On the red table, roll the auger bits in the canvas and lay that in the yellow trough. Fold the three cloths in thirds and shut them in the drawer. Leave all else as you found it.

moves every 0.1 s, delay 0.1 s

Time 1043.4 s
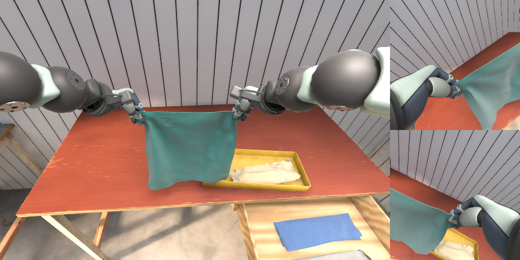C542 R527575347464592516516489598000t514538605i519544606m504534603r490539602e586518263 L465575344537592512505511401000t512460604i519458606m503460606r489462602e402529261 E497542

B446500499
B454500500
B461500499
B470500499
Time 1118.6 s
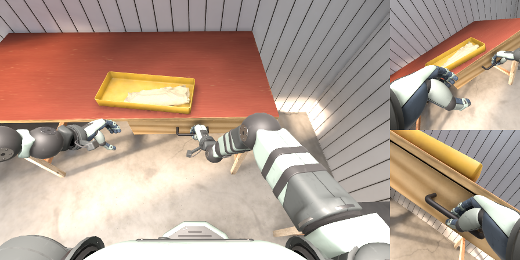C558 R499689364461585537496459591002t513531604i517547606m503545605r490547603e538594307 L435633324537593501501501400050t513492605i518430605m503429605r489429602e374570248 E500558

R501496509
R501496510t501511497m500504501
R501496511m500505502
R501495512t500512497m500506502
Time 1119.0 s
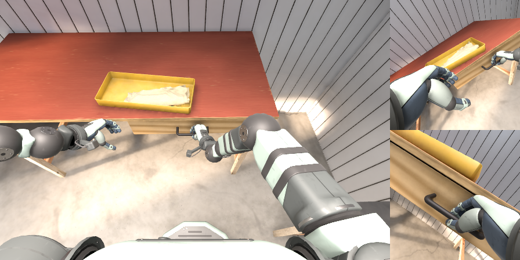C558 R499689365461584537497458591002t513531604i517547606m503543604r490547603e538595308 L435632325537593501501501400050t513492605i518430605m503429605r489429602e374570249 E500558

R501500501500500500500m500507502
Rm500508502r500500499
Rt501513496m500507501
R501497503t501509497
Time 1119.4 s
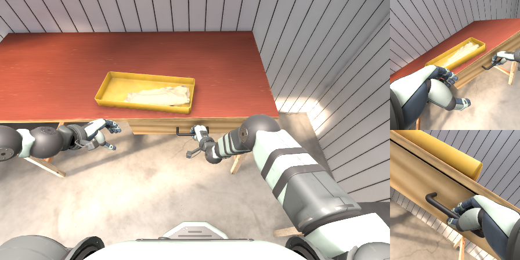C558 R499690363461584537497458591000t513535604i517547606m504548605r490547602e538595306 L435633324537593501501500400050t513492605i518430605m503429605r489429602e374570248 E500558

Rt501508497
Rt501506498m500503501
Rt501505498i500501500m500504501r500501500
R501496503t501500499i500504500m500507501r500505500
R501497502t500494500i500508500m500511500r500508500
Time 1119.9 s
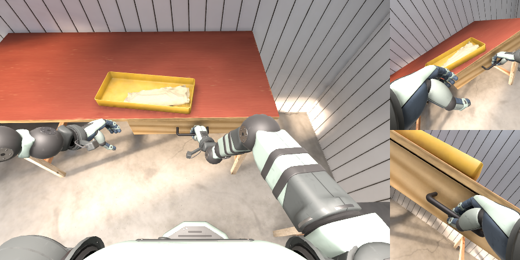C558 R499690363461584537497458591000t513536603i517548606m504549605r490548602e538595307 L435633324537593501501501400050t513492605i518430605m503429605r489429602e374570248 E500558

Rt500488501i500510500m500516500r500510500
R501497501t500484501i500510500m500520500r500510501
Rt500487501m500521500
R502496504m499519500
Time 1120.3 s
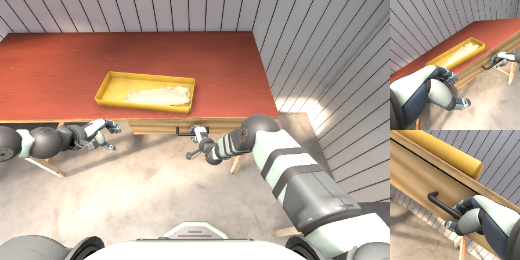C558 R499690362461584537497459591024t513522604i517559606m504557604r490560602e538595307 L436633324538593501501501400050t513492605i518430605m503429605r489429602e374570248 E500558

R502495505m499517500r500501500
R503493505
R504491505
R505490505
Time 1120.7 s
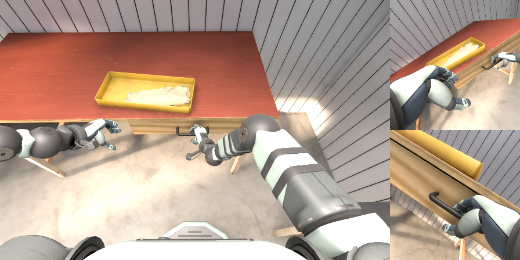C558 R499689361461584537497459591031t513519604i517560606m504563604r490561602e538594307 L436633324538593501501501400050t513492605i518430605m503429605r489429602e374570248 E500558

R505490504
R506489503m499510501
R507488501m499509501
R507487500m499507501
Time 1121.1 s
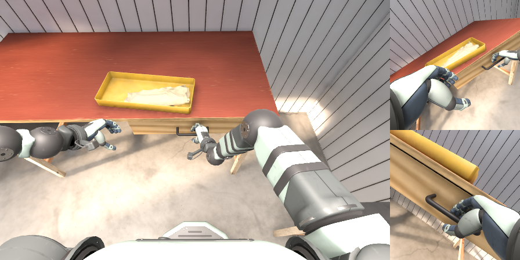C558 R500686360461584537497458591032t513518604i517560606m503565605r490561602e539591308 L436633324537593501501501400050t513492605i518430605m503429605r489429602e374570248 E500558

R507487498m499506501
R507486496m499505501
R507486494m500503501
R507485493m500500501
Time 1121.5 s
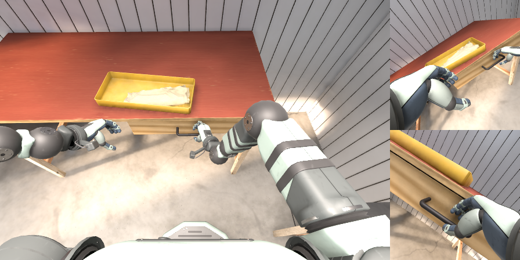C558 R503681359461584537497458591034t513518604i517560606m503569606r490561602e539584309 L436633324537593501501501400050t513492605i518430605m503429605r489429602e374570247 E500558

R508485493m501496500
R508485493m501493500
R506489494m500493499
Rm500495499
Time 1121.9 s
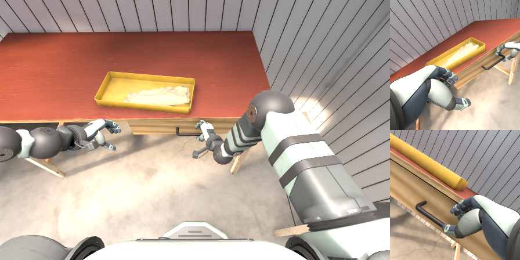C558 R505675356461584537497458591031t513518604i517560606m503563606r490561602e540578310 L436633324537593501501501400050t513492605i518430605m503429605r489429602e374571247 E500558

hold
hold
R505496494499500500500t500497500i500503500m500502500r500503500
R509492488498500500500t500493500i500506500m500506500r500507500
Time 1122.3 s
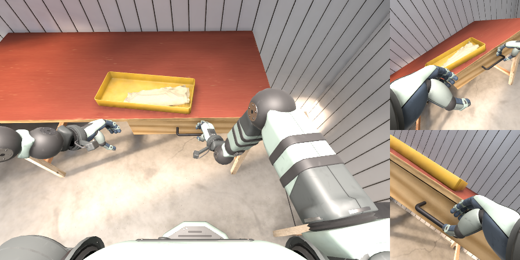C558 R506675355461585537497459591031t513518604i517561606m503561605r490561602e540577310 L436633324538593501501501400050t513492605i518430605m503429605r489429602e374571247 E500558

R513487482497500500500t500490500i500509500m500509500r500510500
R516485477496500500500t500489500i500511500m500511500r500511500
R518484475495500500500t500488500i500512500m500511500r500511500
R518484475495499500500t500488500i500511500m500511500r500511500e500480499
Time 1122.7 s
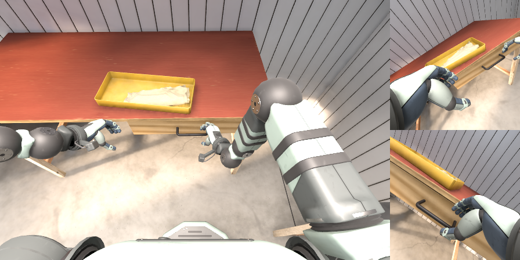C558 R512669347461587532497464593054t513506604i517573606m503573605r490574603e539569310 L436633324537593501501501400050t513492605i518430605m503429605r489429602e374571247 E500558

R518483476496499500500t500492500e502482499
R518483476496500500500e504485499
R518484475496500500500e508488500
R518484475495500500500e510491500
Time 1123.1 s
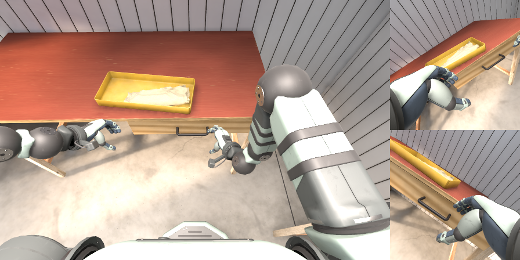C558 R519662337462588527496470595069t513498604i517580606m503580605r489581603e541562310 L435632324537593501501501400050t513492605i518430605m503429605r489429602e374571247 E500558

R518484475495500500500e512492501
R518484475496499500500e519496503
R516485477496499500500e521498502
R515487480497500500500e523500501
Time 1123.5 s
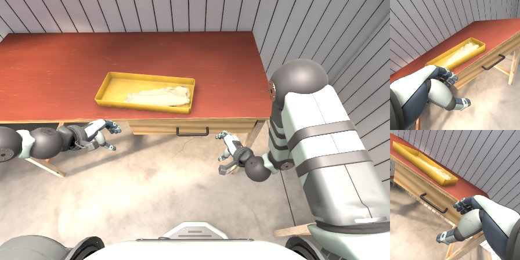C558 R525657327462590520496476597070t513498604i517580606m503580605r489581603e547561310 L435633324537593501501500400050t513492605i518430605m503429605r489429602e374571247 E500558

R512489484498500500500e524497501
R509492488498500500500e521499499
R505496493e511497500
hold
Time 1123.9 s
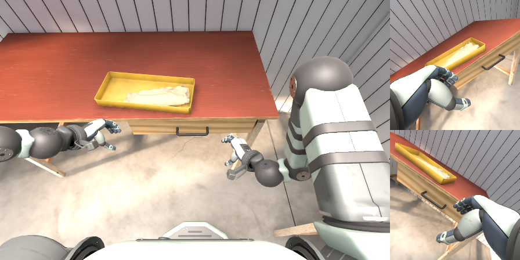C558 R529653322462591518496479598070t513498604i517580606m503580605r489581603e555560310 L435633324537593501501501400050t513492605i518430605m503429605r489429602e373571247 E500558

hold
hold
hold
hold
R502500498
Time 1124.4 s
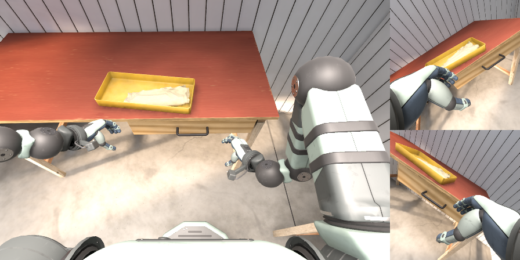C558 R529653322462591518496479598070t513498604i517580606m503580605r489581603e555560310 L435633324537593501501501400050t513492605i518430605m503429605r489429602e373571247 E500558

hold
R502500498
hold
hold
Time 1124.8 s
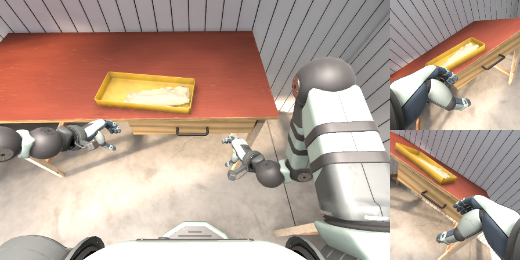C558 R529653322462591518496479598070t513498604i517580606m503580605r489581603e556560310 L435633324537593501501501400050t513492605i518430605m503429605r489429602e373571247 E500558

hold
hold
hold
hold
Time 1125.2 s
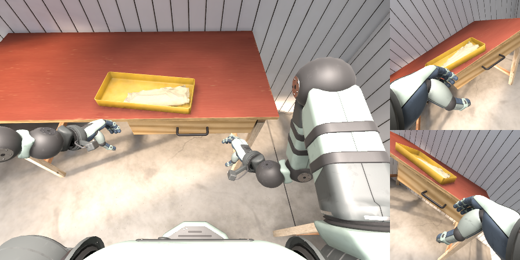C558 R529653322462591518496479598070t513498604i517580606m503580605r489581603e556560310 L435633324537593501501501400050t513492605i518430605m503429605r489429602e373571247 E500558

hold
hold
hold
hold
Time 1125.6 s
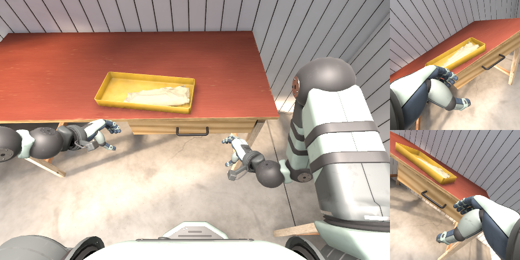C558 R529653322462591518496479598070t513498604i517580606m503580605r489581603e556560310 L435633324537593501501501400050t513492605i518430605m503429605r489429602e373571247 E500558

done
